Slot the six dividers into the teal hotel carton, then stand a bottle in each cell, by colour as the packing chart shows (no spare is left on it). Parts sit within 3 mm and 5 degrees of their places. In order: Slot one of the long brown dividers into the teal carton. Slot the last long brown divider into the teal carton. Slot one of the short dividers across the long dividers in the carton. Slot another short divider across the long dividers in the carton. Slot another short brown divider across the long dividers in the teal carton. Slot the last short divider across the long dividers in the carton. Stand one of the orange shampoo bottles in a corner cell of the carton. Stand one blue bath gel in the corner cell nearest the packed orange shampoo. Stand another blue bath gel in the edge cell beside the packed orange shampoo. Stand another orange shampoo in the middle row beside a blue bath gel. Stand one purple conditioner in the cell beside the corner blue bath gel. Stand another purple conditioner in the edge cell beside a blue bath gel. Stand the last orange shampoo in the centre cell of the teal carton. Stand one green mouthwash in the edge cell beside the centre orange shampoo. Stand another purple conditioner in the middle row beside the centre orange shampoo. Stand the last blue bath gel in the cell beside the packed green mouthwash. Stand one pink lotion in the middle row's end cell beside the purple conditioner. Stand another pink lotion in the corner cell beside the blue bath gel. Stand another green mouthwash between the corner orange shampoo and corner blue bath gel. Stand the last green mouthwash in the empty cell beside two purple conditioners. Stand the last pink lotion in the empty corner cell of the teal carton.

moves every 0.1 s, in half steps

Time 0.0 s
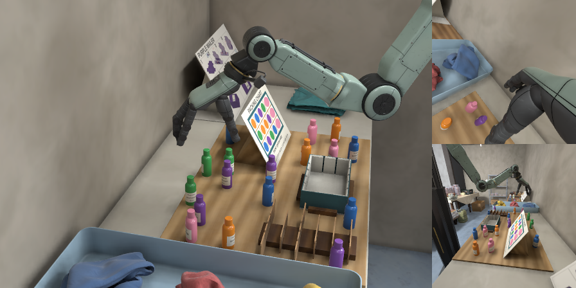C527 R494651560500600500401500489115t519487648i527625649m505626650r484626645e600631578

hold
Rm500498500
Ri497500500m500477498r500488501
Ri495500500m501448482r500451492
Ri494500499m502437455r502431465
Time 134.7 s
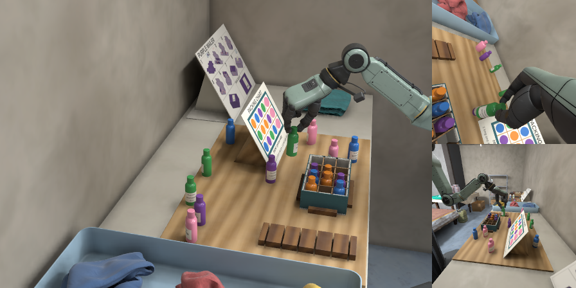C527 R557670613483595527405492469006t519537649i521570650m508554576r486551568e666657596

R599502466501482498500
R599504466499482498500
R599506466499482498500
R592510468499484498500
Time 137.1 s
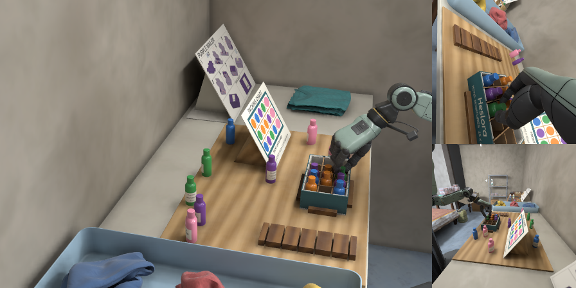C527 R590696601481595525412495452009t519535649i522572650m508554576r486550568e707660587

R500502500
Rt500498500i499502500
Rt500494500i499506500m500500502r500500502
Ri499508500m500501505r500499506
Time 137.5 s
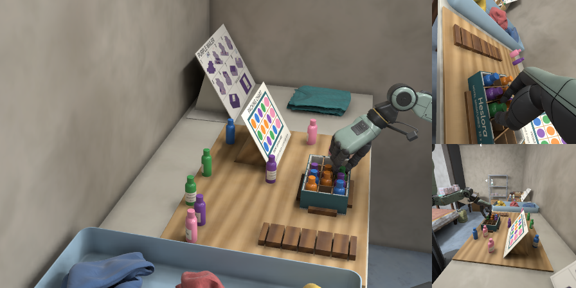C527 R590696601481595525412495452015t519531649i521576650m508554577r486550569e707660586

Ri499506500m500499505r500499506
Rt501500500m500497506r500499507
R500488500t501502500m500498506r500499506
R500474500t500502500m500500503
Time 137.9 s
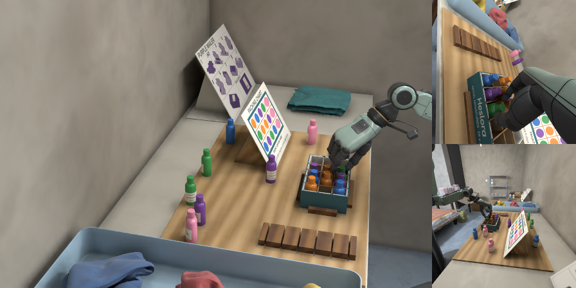C527 R590694601481595525412495452016t520530649i520581650m508551585r487548578e707660587

R486466506498502499500m500500503r500500502
R463466514494504498500m499500503r500500501
R437472526491508495500r500500501
R415482534485512494500m500501502
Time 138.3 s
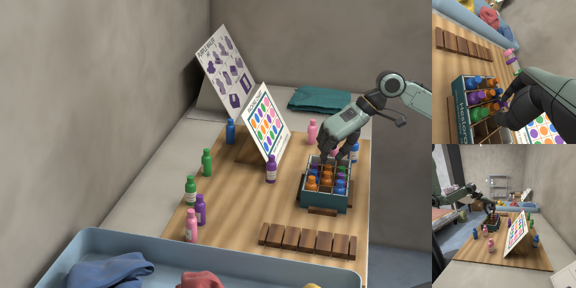C527 R580688605484596521410494457016t519531649i520581650m508551588r487548579e696661589

R404490539481516493500m500501502
R403496541481518495500
R403498541481518495500
R403500541481516495500
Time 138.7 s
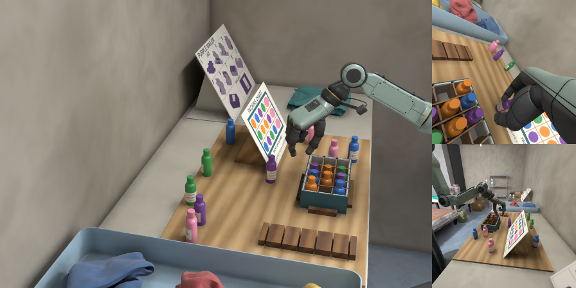C527 R559687613491599507405494470016t519531649i520581650m508552590r487548580e672659596

R407502540483516495500
R415506536487514496500
R435506525492510498500
R458508515496504501500
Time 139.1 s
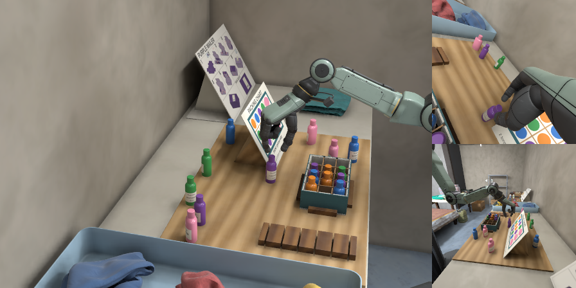C527 R542689620496600499402495478016t519531649i520581650m508552590r487548580e653652604

R481508507
R495504503
hold
hold
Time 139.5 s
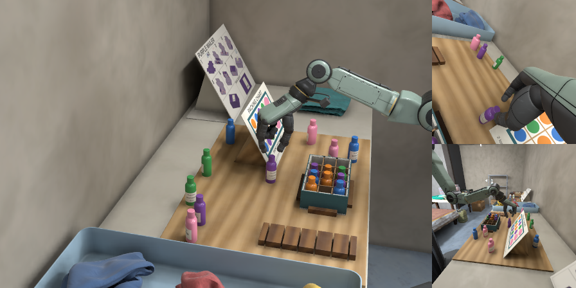C527 R541689621495600498403494478016t519531649i520581650m508552590r487548580e651651605

R500514500
R498528499
R501534498
R501530498
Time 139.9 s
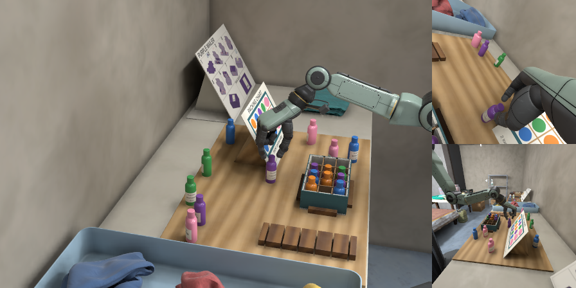C527 R541695620495600498403494478016t519531649i520581650m508552590r487548580e652652604

R500518500
hold
hold
Rt500502500i500496500
Rt500505500i501493500
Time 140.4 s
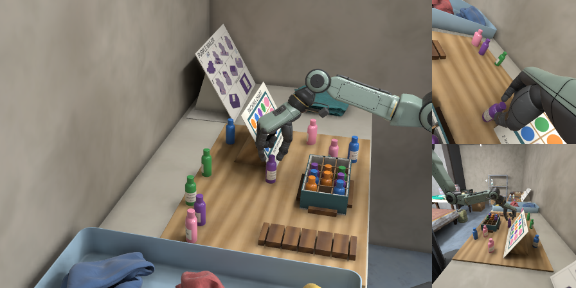C527 R541697621494600498403494478015t519532649i520580651m508552590r487548580e653652604

Rt500505500i501493500
Rt500505500i501493500
Rt500505500i501493500
Rt500501499i500497499
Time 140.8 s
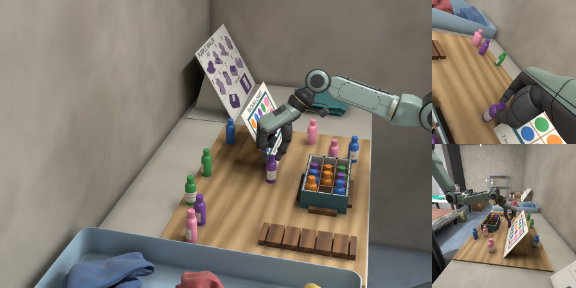C527 R541697621494600499403494478007t519537649i521573651m508552590r487548580e653652604

Rt501505498i501494497m500500499r500500499
Rt501510497i502490496m500499496r500500496
R500498500t501514496i502488496
R500482500m500500496r500500496
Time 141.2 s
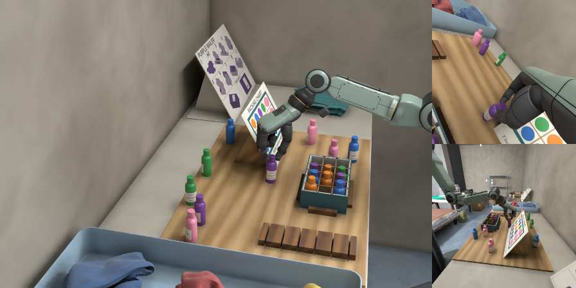C527 R541697621494600498403494478005t520537648i522571650m508552587r487549576e653652604

R500462500m500500496r500500497
R504436499t501512497m500500496r500500497
R515416498m500500496r500501497
R535410495
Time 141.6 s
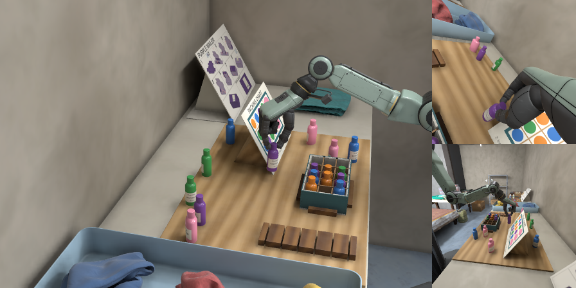C527 R542684620494600499403494478005t519538648i521571650m508552582r487549572e652652604

R557416491m500500496r500501497
R579438487
R596460484m500501497r500501497
R604482484
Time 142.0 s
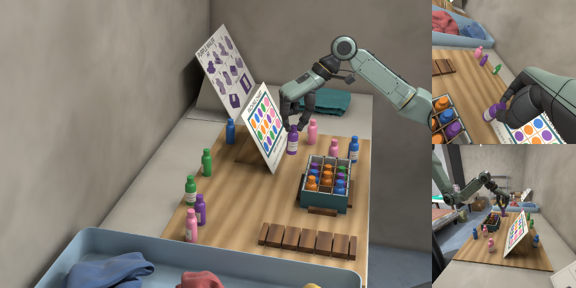C527 R555670618493600499403493479005t519538648i521571650m508552578r487550569e661655602

R606496485
R600512485m500501499r500501499
R587524485
R557530489
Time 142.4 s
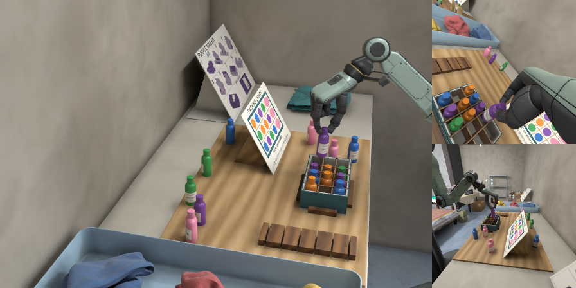C527 R579671614493600499403493479006t519538648i521571650m508554576r486551567e679660596

R528530496
R509520498
hold
R500500500501500498500
